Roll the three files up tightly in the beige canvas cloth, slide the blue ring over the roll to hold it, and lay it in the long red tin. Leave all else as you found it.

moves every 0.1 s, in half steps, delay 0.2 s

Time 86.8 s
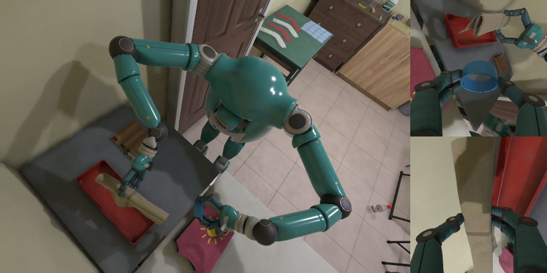C559 R467683288460546421526589538043t500468645i512528647m488529647e455625392 L535685274426557537488436576057t500539646i512465646m488466647e648655276

R505488497470492520500e493534502 L476488469482524524500
R505488494472492518500e494530500 L476490469481524523500
R507488495474492515500e496530499 L478490471481524523500
R505492497480494512500 L478490474484524523500
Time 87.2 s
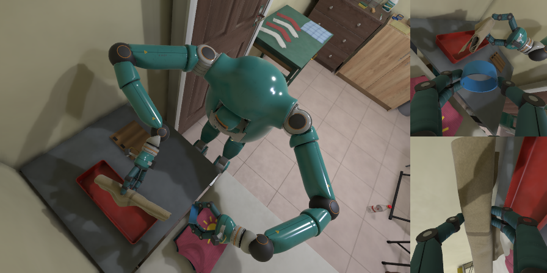C559 R468680287460522411511597519043t500468645i512528647m488529647e454632393 L530682267424549543513447584057t500539646i512465646m488466647e640660275

R501494498489496507500 L481490476486520520500
L484492481488514514500
R500500500 L492498491494508508500
hold
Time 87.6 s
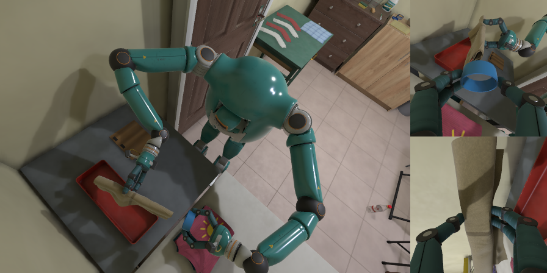C559 R469678286462509408504600508043t500468645i512528647m488529647e453636393 L526680262425544550533459585057t500539646i512465646m488466647e632663275

hold
hold
hold
hold
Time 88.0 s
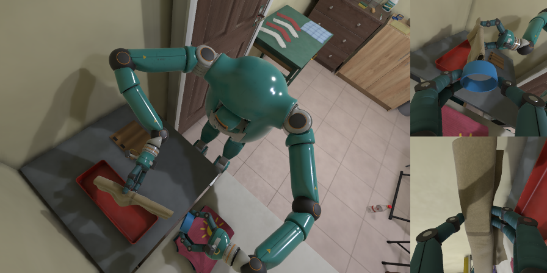C559 R469678286463509408503600508043t500468645i512528647m488529647e453636393 L525680261425542551537463585057t500539646i512465646m488466647e629664275

hold
hold
hold
L500498500
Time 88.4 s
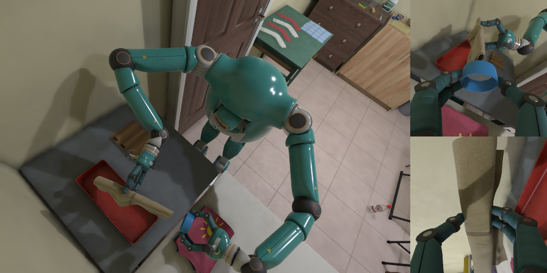C559 R469679286463509408503600508043t500468645i512528647m488529647e453636393 L525680261425542551537463585057t500539646i512465646m488466647e629664275

hold
hold
hold
hold
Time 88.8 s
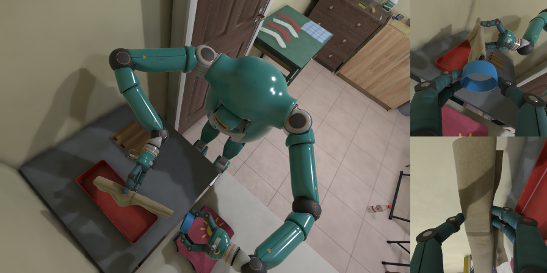C559 R469679286463509408503600508043t500468645i512528647m488529647e453636393 L525680261425543551537463585057t500539646i512465646m488466647e629663275

hold
hold
hold
L494514500504500508500
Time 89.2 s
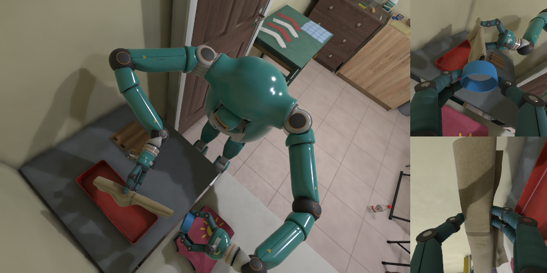C559 R469678286463509408503600508043t500468645i512528647m488529647e453636393 L525680261425543551537463585057t500539646i512465646m488466647e629663275

L489528504507500516500
L482542506511500525500
L479548506513500532500
L478552508514500533500
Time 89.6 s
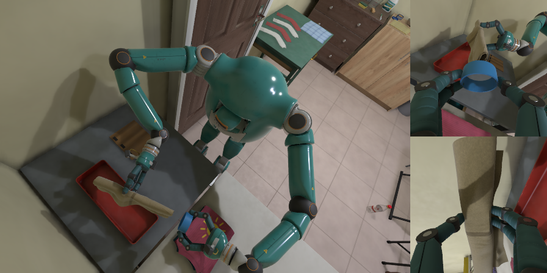C559 R469679286463509408503600508043t500468645i512528647m488529647e453636393 L523685262421532553541463583057t500539646i512465646m488466647e628671277

L479550506514500533500
L479546506513498532500
L481542507511498527500
L481526507507500516500
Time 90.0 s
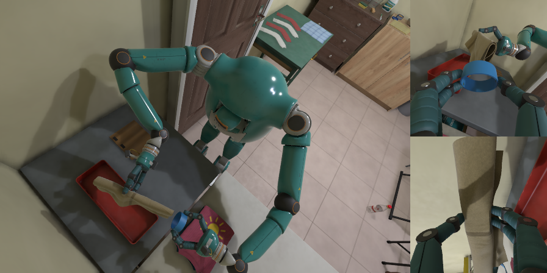C559 R469679286463509408503600508043t500468645i512528647m488529647e453636393 L518695263416506555550466580057t500539646i512465646m488466647e620685283

L479514509504500508500
L478504510502500504500
L479500509
L485490506498500499500
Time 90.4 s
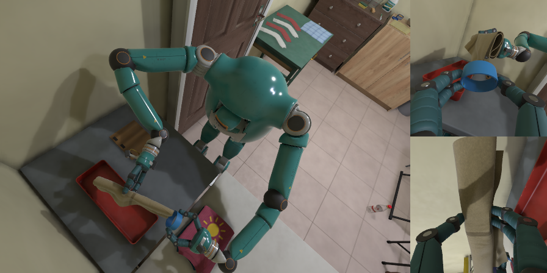C559 R469678286463509408503600508043t500468645i512528647m488529647e453636393 L513699265416496554553468579057t500539646i512465646m488466647e613689286

L493482505498500496500
L499478502498500493500
L502478501498500493500
L502476501497500495500
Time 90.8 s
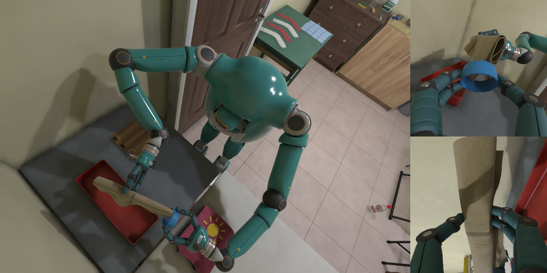C559 R469678286463509408503600508043t500468645i512528647m488529647e453636393 L511696266416498555552467579057t500539646i512465646m488466647e613688286

L503476503497500495500
L503476503497500495500
L503476500500500494500
L502476501500500494500
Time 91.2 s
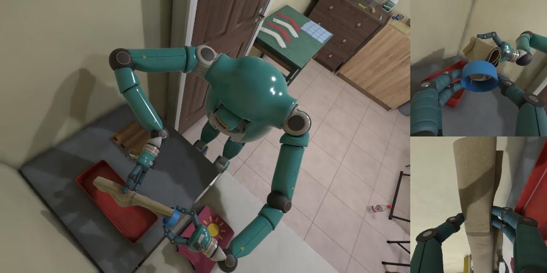C559 R469679286463509408503600508043t500468645i512528647m488529647e453636393 L512691266416504554550467580057t500539646i512465646m488466647e617685283

L502476501497500495500
L502476501497500495500
L503476503498500493500
L502482501495500488500e510470485
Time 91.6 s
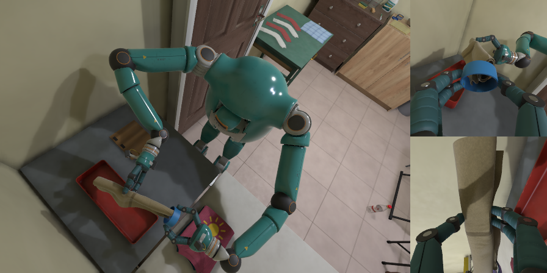C559 R469679286463509408503600508043t500468645i512528647m488529647e453636393 L512686266416508554549466580057t500539646i512465646m488466647e619682282

L496488502491500482500e506462484
L493490502491500477500e499456483
L492494504489500473500
L485494506488500474500
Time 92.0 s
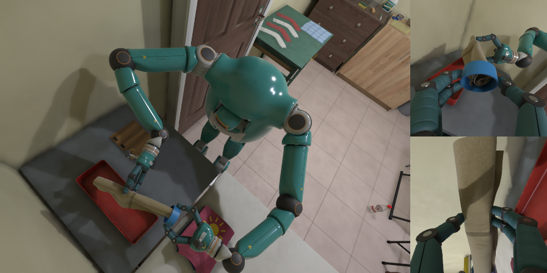C559 R469678286463509408503600508043t500468645i512528647m488529647e453636393 L512683267418522554544464582057t500539646i512465646m488466647e621674278

L479496509490500478500
L478496510493500481500
L482498509494500485500
L489498504496500492500
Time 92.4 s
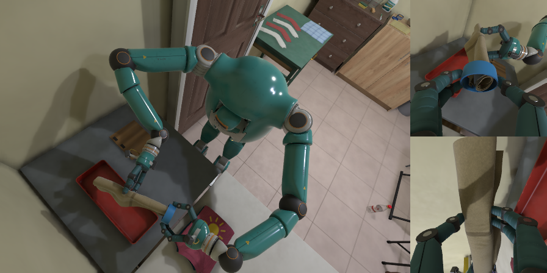C559 R469679286463509408503600508043t500468645i512528647m488529647e453636393 L508682268424539551538463585057t500539646i512465646m488466647e617666276

hold
hold
hold
hold
hold
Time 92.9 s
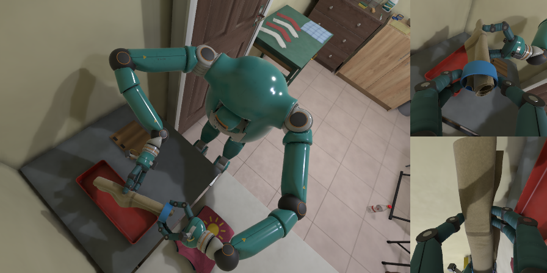C559 R469679286463509408503600508043t500468645i512528647m488529647e453636393 L506682269425543551536463585057t500539646i512465646m488466647e615664276

hold
L482500509
L463498516
L455498520
L455498520
L455498520
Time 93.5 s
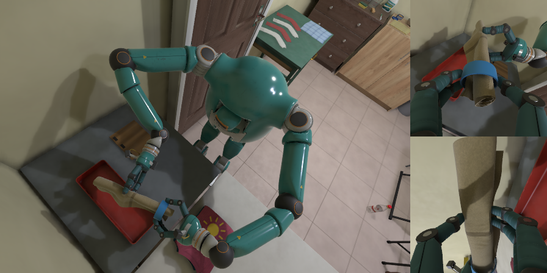C559 R469678286463509408503600508043t500468645i512528647m488529647e453636393 L501682271425543551537463585057t500539646i512465646m488466647e612664276

L455496520
L455498520
L456498518
L459498518
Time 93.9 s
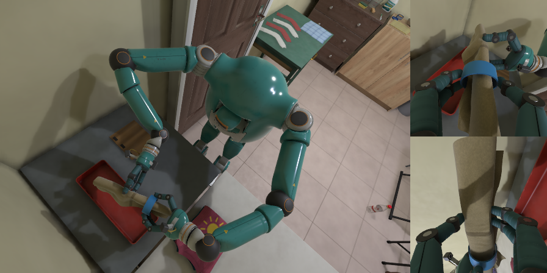C559 R469678286463509408503600508043t500468645i512528647m488529647e453636393 L490681276425543551537462585057t500539646i512465646m488466647e600662279

L462498517t500493499i500506499m500505499
L475500511t500498500i500502500m500502500
Lt500501500i500499500m500499500
Lt500502500i500498500m500498500
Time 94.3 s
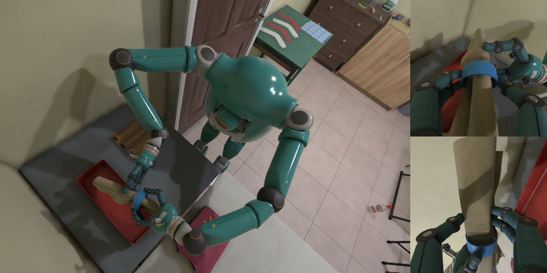C559 R469679286463509408503600508043t500468645i512528647m488529647e453636393 L482681279425543551537462585058t500540646i512465647m488465647e593661282

Lt500503500i500497500m500497500
Lt500504500i500496500m500496500
Lt500509500i500489500m500488500
Lt500506500
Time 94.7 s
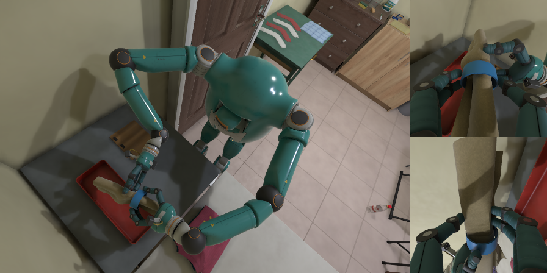C559 R469679286463509408503600508043t500468645i512528647m488529647e453636393 L482681279425543551537463585063t500542646i512463647m488463647e593661282

hold
hold
hold
hold
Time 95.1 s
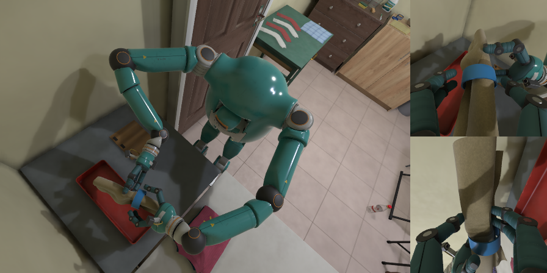C559 R469679286463509408503600508043t500468645i512528647m488529647e453636393 L482681279425543551537463585079t500549646i512453647m488453647e593661282

L512478495
L525454489
L540436487
L554432485
R496504505507504495500 L570440485
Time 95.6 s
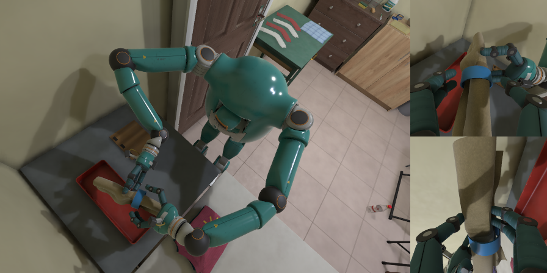C559 R469679286463509408503600508043t500468645i512528647m488529647e453636393 L485676278425543551536463585080t500549646i512452647m488452647e596659280

R491510508516506490500 L583452489
R485514508523508485500 L593466492e590486479
R484516510527508483500 L596472495
R483516511528508482500 L596476495
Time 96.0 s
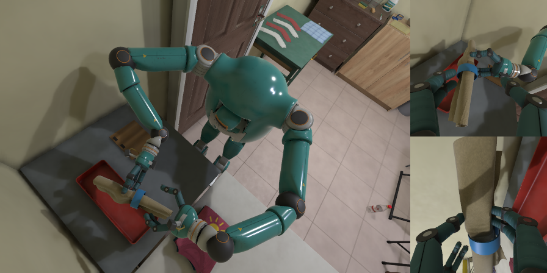C559 R467680287460518410509598516043t500468645i512528647m488529647e453632394 L502662275425543550536463585080t500549646i512452647m488452647e615654274

R483516511528510482500 L595476496
R481518510527510483500 L595476496
R484518510527508483500 L590478495
R483518511528510482500 L575482495
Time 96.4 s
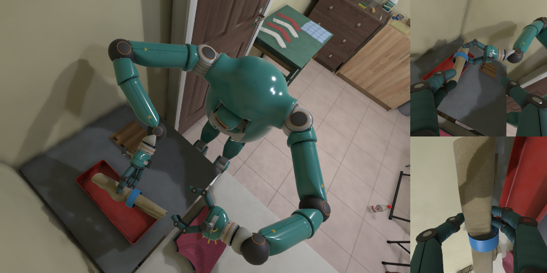C559 R464684289459539418522592533043t500468645i512528647m488529647e454627394 L520658274425543550536463586080t500549646i512452647m488452647e631653273

R481516510528510482500 L555486497
R481518510530508483500 L530492499
R481518510528508482500
R481518510528510482500
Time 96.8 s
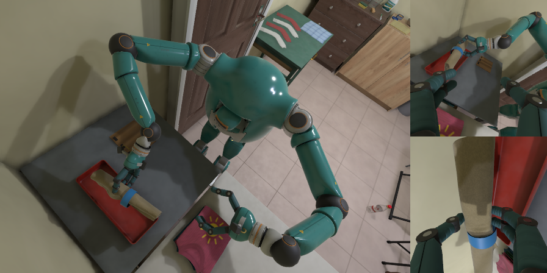C559 R459689292461563433538578551043t500468645i512528647m488529647e457619393 L538653273425543550536463585080t500549646i512452647m488452647e646650275

R481518510528510482500
R482518509528510482500
R482518509528510482500
R481518507527510483500
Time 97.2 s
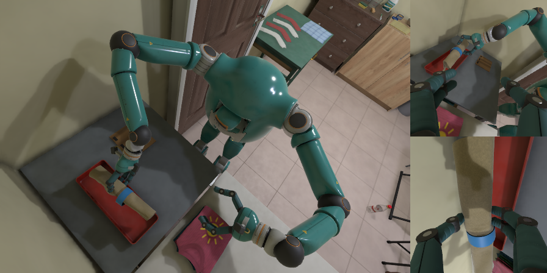C559 R456693294466579448549562561043t500468645i512528647m488529647e459616390 L538653273425543551537463585080t500549646i512452647m488452647e646650275

R482518509527508483500
R485516508523508485500
R488510505517506489500
R495506503511504493500e507504485
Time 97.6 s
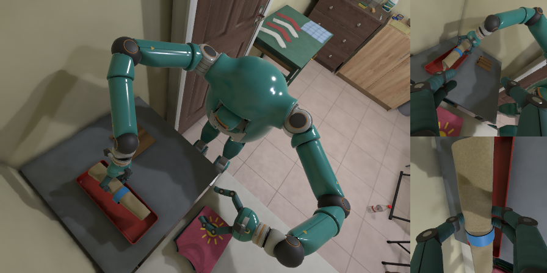C559 R451698297475592471562538569043t500468645i512528647m488529647e461619383 L538653273425543551537463585080t500549646i512452647m488452647e646650275

hold
R500498500
hold
hold
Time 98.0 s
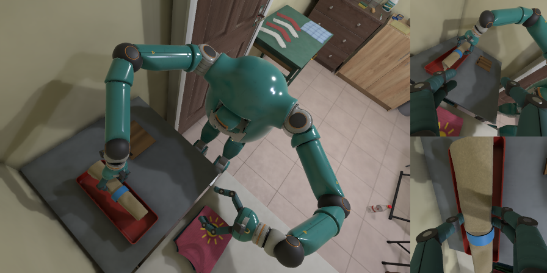C559 R450700297479595478565531569043t500468645i512528646m488529647e462620381 L538653273425543551537463585080t500549646i512452647m488452647e646650275

hold
hold
hold
hold
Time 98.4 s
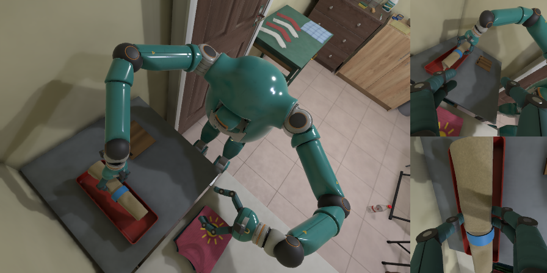C559 R450700297479595478565530569043t500468645i512528646m488529647e462620381 L538653273425543551537462585080t500549646i512452647m488452647e646650275

hold
hold
hold
hold
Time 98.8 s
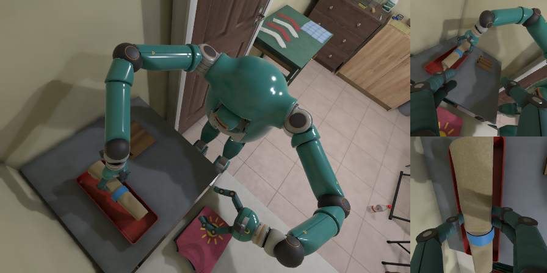C559 R450700297479595478565531569043t500468645i512528646m488529647e462620381 L538653273425543551537463585080t500549646i512452647m488452647e646650275

hold
hold
hold
hold
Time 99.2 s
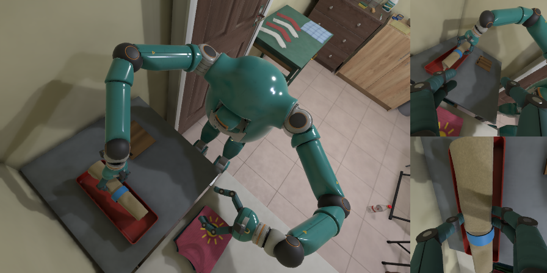C559 R450700297479595478565531569043t500468645i512528646m488529647e462620381 L538653273425543551537463585080t500549646i512452647m488452647e646650275

hold
hold
hold
hold
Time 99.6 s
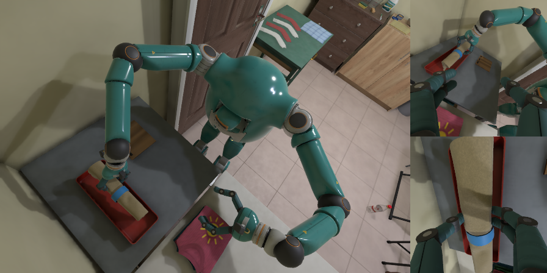C559 R450700297479595478565531569043t500468645i512528646m488529647e462620381 L538653273425543551537463585080t500549646i512452647m488452647e646650275

hold
hold
hold
hold
